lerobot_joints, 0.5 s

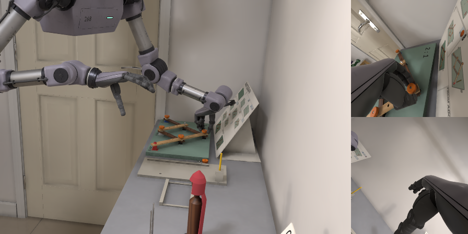R joints -35 30 140 -161 20 168, 351 -149 346, 70 8 -71, 60 48 64, 96, tips 15 -12 123, 26 105 124, 5 106 125, -16 106 122, -40 102 103. L joints 11 15 64 -3 -108 149, 333 471 64, 0 0 -100, 92 -40 0, 28, tips 15 -25 124, 22 -69 125, 5 -68 125, -11 -40 66, -27 -37 59. Torso joints 579. Base. Camera 1007 -1144 690, -44 84 -31, 88 48 6
{"right_j1.pos": -35.5, "right_j2.pos": 29.7, "right_j3.pos": 140.4, "right_j4.pos": -161.3, "right_j5.pos": 20.4, "right_j6.pos": 168.3, "right_grip.pos": 100, "right_thumb_x.pos": 15.0, "right_thumb_y.pos": -12.1, "right_thumb_z.pos": 123.1, "right_index_x.pos": 25.9, "right_index_y.pos": 105.5, "right_index_z.pos": 124.4, "right_middle_x.pos": 5.0, "right_middle_y.pos": 106.4, "right_middle_z.pos": 125.3, "right_ring_x.pos": -16.1, "right_ring_y.pos": 106.2, "right_ring_z.pos": 121.7, "right_little_x.pos": -39.7, "right_little_y.pos": 102.0, "right_little_z.pos": 103.2, "left_j1.pos": 11.3, "left_j2.pos": 15.1, "left_j3.pos": 64.0, "left_j4.pos": -3.5, "left_j5.pos": -108.3, "left_j6.pos": 149.1, "left_grip.pos": 29, "left_thumb_x.pos": 14.6, "left_thumb_y.pos": -25.2, "left_thumb_z.pos": 123.8, "left_index_x.pos": 22.4, "left_index_y.pos": -68.7, "left_index_z.pos": 125.4, "left_middle_x.pos": 5.0, "left_middle_y.pos": -68.2, "left_middle_z.pos": 125.0, "left_ring_x.pos": -11.3, "left_ring_y.pos": -39.9, "left_ring_z.pos": 65.8, "left_little_x.pos": -27.0, "left_little_y.pos": -37.4, "left_little_z.pos": 59.1, "t1.pos": 578.7, "forward.pos": 0.0, "left.pos": 0.0, "turn_left.pos": 0.0}

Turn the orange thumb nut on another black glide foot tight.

{"right_j1.pos": -35.5, "right_j2.pos": 29.8, "right_j3.pos": 140.4, "right_j4.pos": -161.3, "right_j5.pos": 20.4, "right_j6.pos": 168.3, "right_grip.pos": 100, "right_thumb_x.pos": 15.0, "right_thumb_y.pos": -12.0, "right_thumb_z.pos": 123.1, "right_index_x.pos": 25.9, "right_index_y.pos": 105.4, "right_index_z.pos": 124.4, "right_middle_x.pos": 5.0, "right_middle_y.pos": 106.3, "right_middle_z.pos": 125.3, "right_ring_x.pos": -16.1, "right_ring_y.pos": 106.2, "right_ring_z.pos": 121.8, "right_little_x.pos": -39.7, "right_little_y.pos": 102.0, "right_little_z.pos": 103.2, "left_j1.pos": 11.2, "left_j2.pos": 15.4, "left_j3.pos": 63.9, "left_j4.pos": -2.8, "left_j5.pos": -108.1, "left_j6.pos": 149.0, "left_grip.pos": 21, "left_thumb_x.pos": 14.6, "left_thumb_y.pos": -29.2, "left_thumb_z.pos": 123.8, "left_index_x.pos": 22.4, "left_index_y.pos": -63.7, "left_index_z.pos": 125.4, "left_middle_x.pos": 5.0, "left_middle_y.pos": -64.2, "left_middle_z.pos": 125.0, "left_ring_x.pos": -11.3, "left_ring_y.pos": -39.9, "left_ring_z.pos": 65.9, "left_little_x.pos": -27.2, "left_little_y.pos": -37.3, "left_little_z.pos": 59.2, "t1.pos": 578.7, "forward.pos": -0.2, "left.pos": -0.3, "turn_left.pos": 0.0}
